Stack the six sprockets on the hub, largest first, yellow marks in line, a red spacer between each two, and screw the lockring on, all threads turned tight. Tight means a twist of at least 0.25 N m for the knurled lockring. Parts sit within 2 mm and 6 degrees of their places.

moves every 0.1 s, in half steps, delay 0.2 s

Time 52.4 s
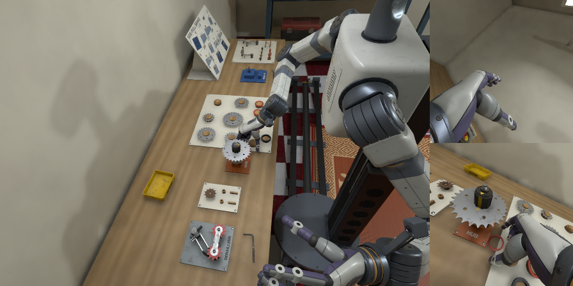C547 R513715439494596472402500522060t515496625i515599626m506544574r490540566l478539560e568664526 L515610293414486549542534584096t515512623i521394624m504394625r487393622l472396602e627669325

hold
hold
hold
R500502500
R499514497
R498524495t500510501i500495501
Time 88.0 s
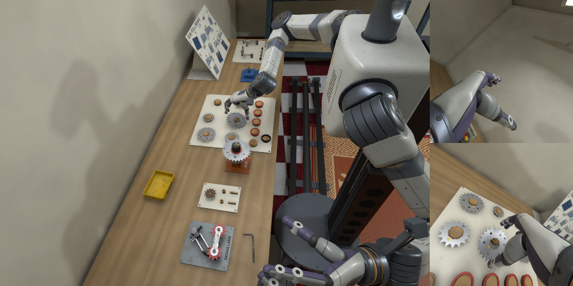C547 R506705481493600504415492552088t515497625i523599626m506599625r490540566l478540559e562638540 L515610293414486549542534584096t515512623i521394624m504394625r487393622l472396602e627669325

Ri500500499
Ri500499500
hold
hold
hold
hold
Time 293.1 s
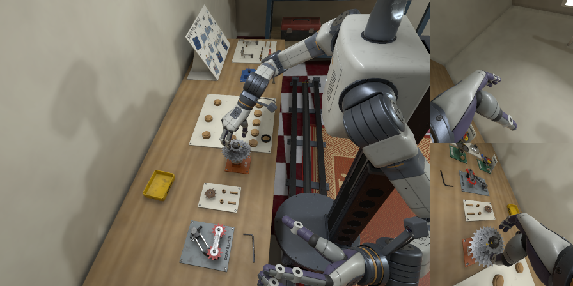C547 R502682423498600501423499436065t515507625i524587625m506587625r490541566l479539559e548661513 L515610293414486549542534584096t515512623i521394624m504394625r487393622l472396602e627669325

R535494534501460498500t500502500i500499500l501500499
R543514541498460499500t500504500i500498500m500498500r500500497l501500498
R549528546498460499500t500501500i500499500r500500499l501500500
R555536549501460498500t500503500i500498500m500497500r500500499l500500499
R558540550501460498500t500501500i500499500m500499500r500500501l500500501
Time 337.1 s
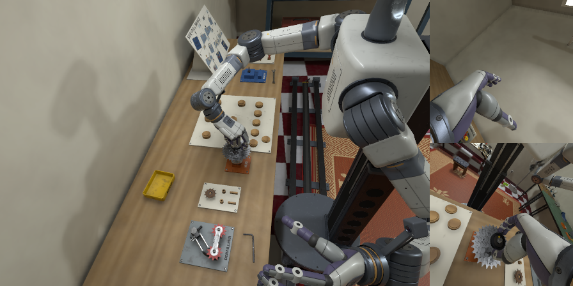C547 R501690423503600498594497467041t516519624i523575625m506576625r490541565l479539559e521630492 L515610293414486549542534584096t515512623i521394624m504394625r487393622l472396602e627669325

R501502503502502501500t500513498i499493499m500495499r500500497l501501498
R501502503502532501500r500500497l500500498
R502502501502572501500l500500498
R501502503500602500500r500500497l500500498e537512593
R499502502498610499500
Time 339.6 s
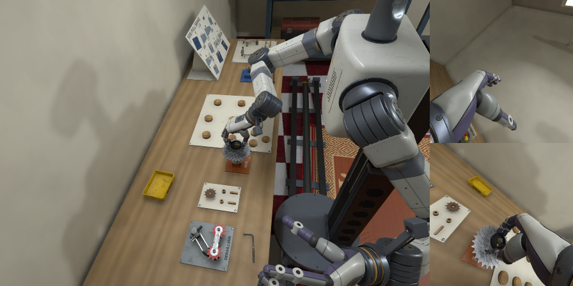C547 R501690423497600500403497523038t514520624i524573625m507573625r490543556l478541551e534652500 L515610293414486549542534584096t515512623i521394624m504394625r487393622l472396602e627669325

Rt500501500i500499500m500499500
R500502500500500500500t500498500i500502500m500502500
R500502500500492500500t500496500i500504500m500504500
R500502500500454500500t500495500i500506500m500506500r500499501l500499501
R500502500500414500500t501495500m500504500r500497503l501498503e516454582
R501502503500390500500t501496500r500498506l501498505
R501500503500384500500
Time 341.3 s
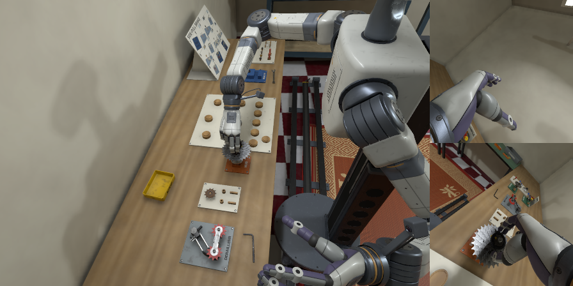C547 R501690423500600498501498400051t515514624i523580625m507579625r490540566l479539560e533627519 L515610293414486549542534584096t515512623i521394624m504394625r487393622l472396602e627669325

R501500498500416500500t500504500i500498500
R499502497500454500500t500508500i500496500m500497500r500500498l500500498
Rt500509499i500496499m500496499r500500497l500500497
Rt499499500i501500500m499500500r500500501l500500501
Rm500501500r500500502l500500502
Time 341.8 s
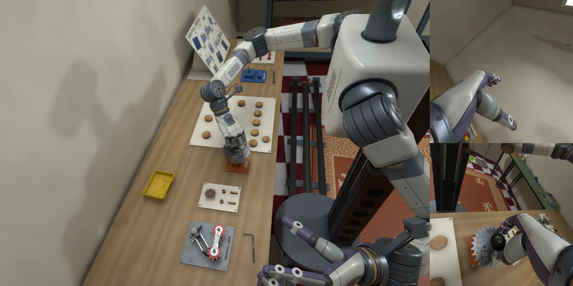C547 R501690422501600498556497417044t516518624i523577625m507577625r490540565l479539558e529634508 L515610293414486549542534584096t515512623i521394624m504394625r487393622l472396602e627669325

Rt500498500i500496500m500496500
Rm500496500
Ri500495500m500496500
Ri500501500m500496500
Ri500501500
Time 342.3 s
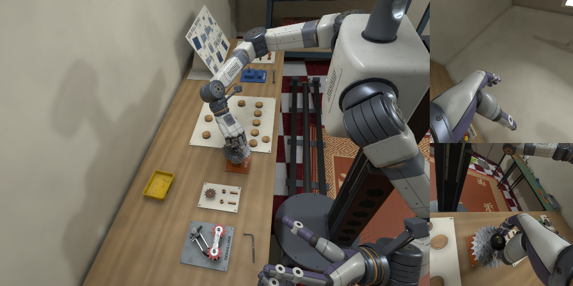C547 R501690422501600498557497418041t515517624i524573625m506574625r490540566l479539560e529634508 L515610293414486549542534584096t515512623i521394624m504394625r487393622l472396602e627669325

R499504502t500501500i500499500m500501500
Rt501506500i500496500m500499500r500500499l500500499
Rt501511499i499494499m500496499r500500497l501500497
Rt501513498i499493499m500495499
Rm500495499r500500497l501501497
Rt501513498i499491498m500494499r500500497
Rr500500497l500500498
Rr500500497l500500498
hold
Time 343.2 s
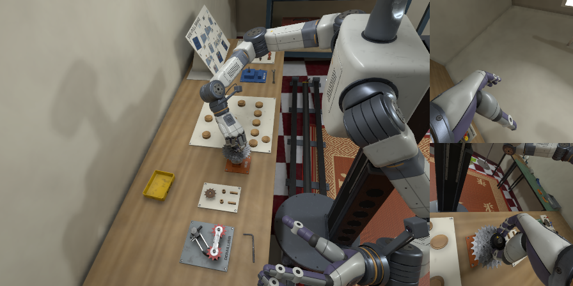C547 R501690423501600497557497418038t515519624i524573626m506571625r490540561l479540555e529634508 L515610293414486549542534584096t515512623i521394624m504394625r487393622l472396602e627669325

Rr500501497l500501498
hold
hold
R499502502500502500500r500501499l500501498
R499500502500528500500
R499502502502566501500
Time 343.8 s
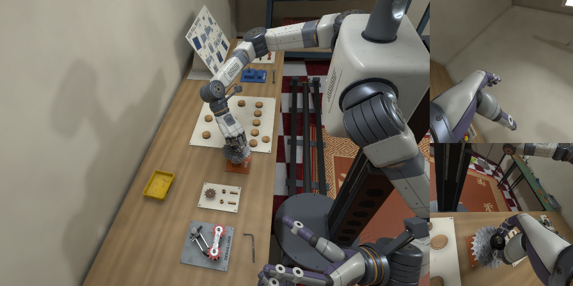C547 R501690422501600498557497418038t515519624i524573626m506571625r490541557l479541552e529634508 L515610293414486549542534584096t515512623i521394624m504394625r487393622l472396602e627669325

R499502502500592500500r499501499
R501502503500594500500t505513498i499494499e533480559
R499502502500590500500e530488546
R500502500500588500500t508513498r500501499e536530532
R500502500500586500500e546578514
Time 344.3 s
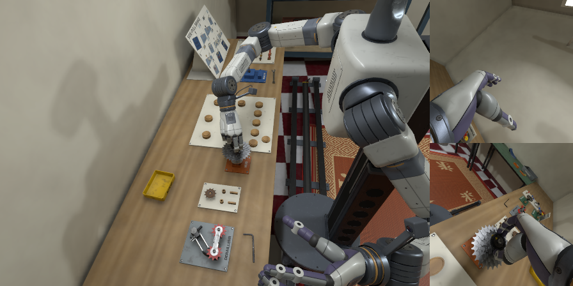C547 R501690423500600498500498400037t511519624i524571625m507572625r490542556l478542551e536632520 L516609293414486549542534584096t515512623i521394624m504394625r487393622l472396602e627669325

R499500502499562502500t509513498m499492498e539574502
R497500503499532502500
hold
hold
hold
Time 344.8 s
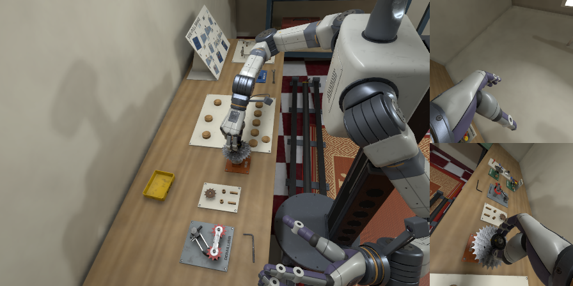C547 R501690422499600497453497412037t514519624i525571625m507573625r490543556l478542551e543643522 L516610293414486549542534584096t515512623i521394624m504394625r487393622l472396602e627669325

R497504501
hold
R499504502
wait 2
R497504501501502498500t505521495i498491498m499489496r500500501l500500501
R497504501501506498500t506528492i497487497m499485494
R497504501500518500500t506529492
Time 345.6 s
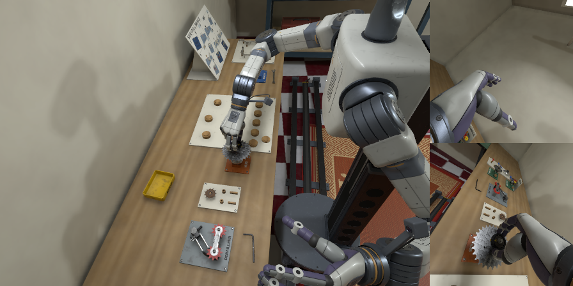C547 R501690423499600497452497412037t515519624i525571625m506572625r490543556l478542551e543644522 L515610293414486549542534584096t515512623i521394624m504394625r487393622l472396602e627669325

R499504502500532500500i498487497r500500499
R499504502500542500500i498487497m500486495
R497504501500542500500t508527492l501500499
R497504503500530500500t510526493i497489497
Rt512525494i497491498m499486496
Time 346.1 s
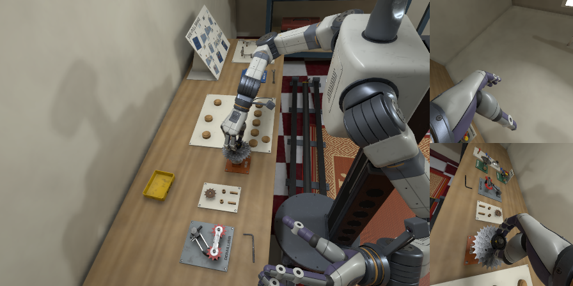C547 R502690422499600498435497424036t511520624i525570625m507572625r490543556l478542551e544647521 L516610293414486549542534584096t515512623i521394624m504394625r487393622l472396602e627669325

Rt513524494i497492498m499487496
Rt512520496i498493499m499489497
Ri498492498
R502504501502510501500t509521495i498491498m499490497
R502504501502526501500i498490498
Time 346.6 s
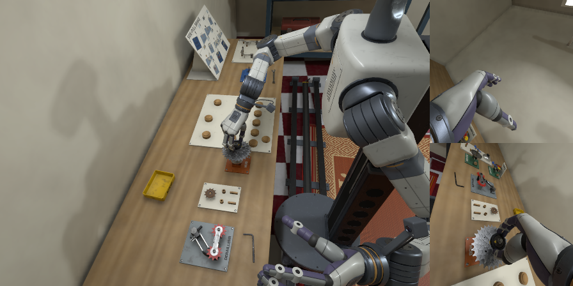C547 R501690423498600498429497430037t515519624i524571625m506571625r490543556l478542551e544649520 L515610293414486549542534584096t515512623i521394624m504394625r487393622l472396602e627669325

R502504501500530500500t508523495i498489498m499489497
R499504502500520500500t507524494i498489497m500488496
Rm500487496
hold
hold
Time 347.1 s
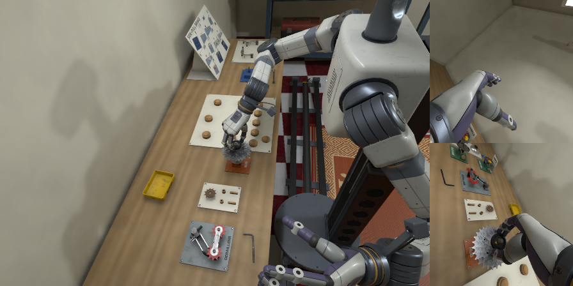C547 R501690422498600498419497441037t515519624i524570625m506572625r490543556l478542551e545652518 L515610293414486549542534584096t515512623i521394624m504394625r487393622l472396602e627669325

R499504502500518500500t508525494
R499504502500532500500
R499504502500528500500
Rt510525494
hold
hold
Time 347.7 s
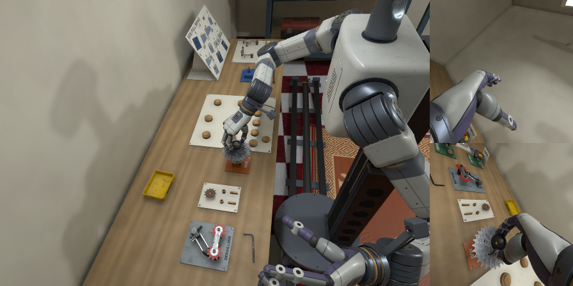C547 R501690422497600499412497453037t513519624i524570625m507572625r490543556l478542551e545655515 L515610293414486549542534584096t515512623i521394624m504394625r487393622l472396602e627669325

R498504504500520500500t511524494
R499504502500534500500
R502502501500528500500
hold
hold
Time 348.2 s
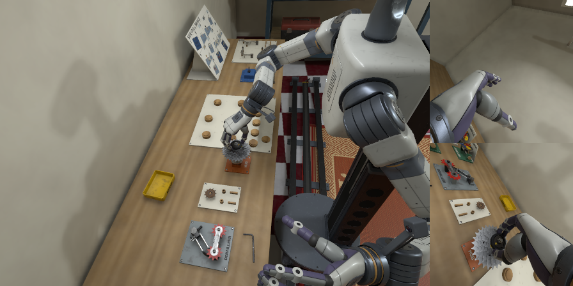C547 R501690422497600499406497466037t514519624i524570625m506571625r490543556l478542551e544657512 L515610293414486549542534584096t515512623i521394624m504394625r487393622l472396602e627669325

hold
hold
R503504499500518500500e495506487
R503504499500532500500
R503502499500528500500
hold
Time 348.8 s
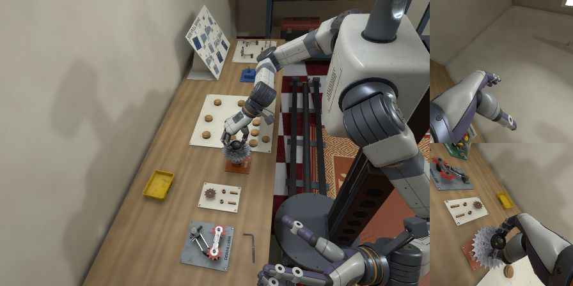C547 R501690422497600499404497473037t516519624i524570625m506572625r490543556l478542551e544658511 L515610293414486549542534584096t515512623i521394624m504394625r487393622l472396602e627669325

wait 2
Rt504512498i499495499m499493498
Rt499500500i500499500m500499500
Rt500498500i500502500m500502500
R500504504t500496500i500504500m500504500
Rt500490500i499511500m500510500r500499502l500499501
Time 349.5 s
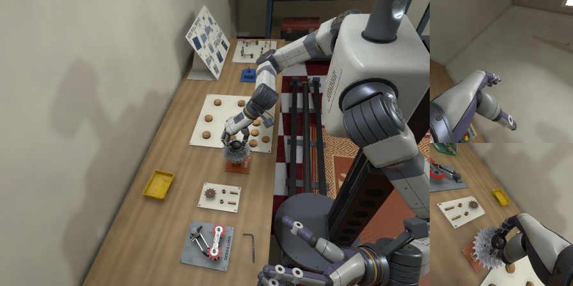C547 R501690422497600500402497481038t516519624i525570625m506573625r490543556l478542551e543659508 L515610293414486549542534584096t515512623i521394624m504394625r487393622l472396602e627669325

Rt499490500i499512500m500510500r500498506l500499503
R500502500t499492500i499507500m500509500r500498506l501498506
Rt499499500m500502500r500499502l500500504
R501490498t499500500i500501500m500501500r500499503l500500502
R500472500t500501500m500499500r500499503l500500502
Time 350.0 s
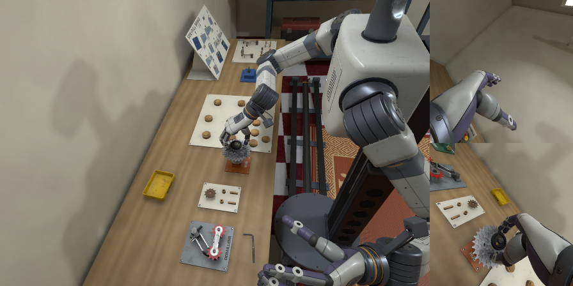C547 R501691423497600500402497482061t515508624i524583625m506585625r490540561l479540555e544660508 L515610293414486549542534584096t515512623i521394624m504394625r487393622l472396602e627669325

R500456500t500498500i500504500m500502500r500500502
R500446500r500500502l500500502
R501450498498500504500t500496500i500505500m500504500l500500502
R502462501494500513500r500500502
R504472502489500519500t500495500i500504500m500505500
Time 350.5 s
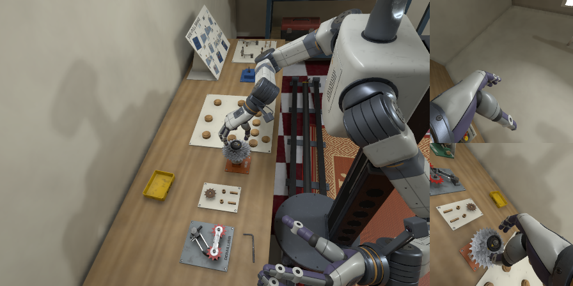C547 R501683422497600500402497482063t515508624i524586625m506586625r490540564l478540558e541657507 L515610293414486549542534584096t515512623i521394624m504394625r487393622l472396602e627669325

R505480502487500525500l501499501e517502525
R504480502488500527500t500495500i500504500m500505500
R504482502488500527500
R504482502486500527500t500495500i500505500m500504500
R505482502486500527500m500503500
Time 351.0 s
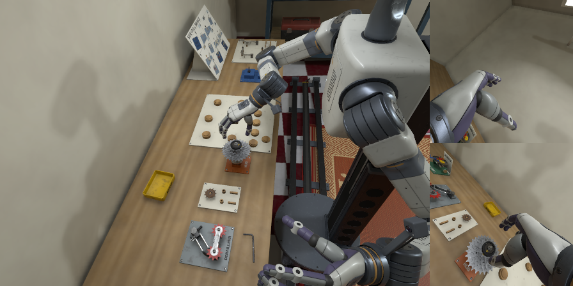C547 R501675422478597490404477483077t515501624i524593625m506593625r490540566l479539560e544657512 L515610293414486549542534584096t515512623i521394624m504394625r487393622l472396602e627669325

R505480504486500527500t500496500i500505500m500505500
R504482502488500527500i500503500m500503500
R504482502488500527500t500496500i500504500m500504500
R504482502486500527500m500503500
R504482502486500527500t500496499m500505500
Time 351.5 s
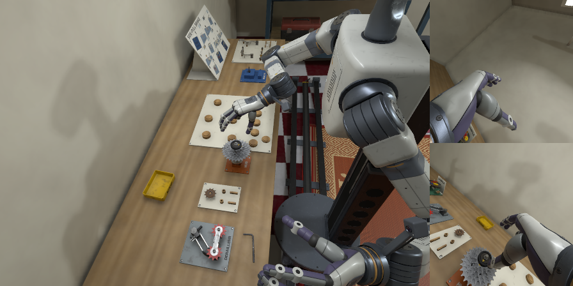C547 R502670423456587480413453487090t515494624i524600625m507599625r490540566l479539560e552661517 L515610293414486549542534584096t515512623i521394624m504394625r487393622l472396602e627669325

R504482502486500527500i500502500e530510516
R504484502488500527500t501496499i500504499m500504500
R502486501488500526500
R502490501492500518500
R502494501496500509500
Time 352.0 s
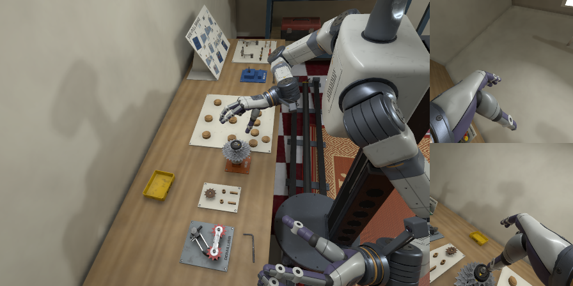C547 R502665423439574471425435493096t515489623i524605625m507605625r490540566l479539560e558663520 L515610293414486549542534584096t515512623i521394624m504394625r487393622l472396602e627669325

hold
hold
hold
hold
hold
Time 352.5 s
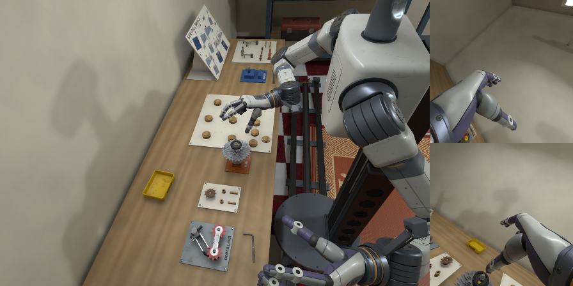C547 R502663423433567468430428496096t516488623i524603625m507606625r490540566l479539560e561665521 L515610293414486549542534584096t515512623i521394624m504394625r487393622l472396602e627669325

hold
hold
hold
hold
hold
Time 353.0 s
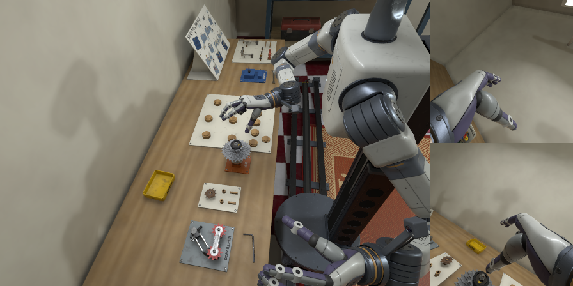C547 R502663423433567468430429496096t516488623i524603625m507606625r490540566l479539560e561665521 L515610293414486549542534584096t515512623i521394624m504394625r487393622l472396602e627669325

done
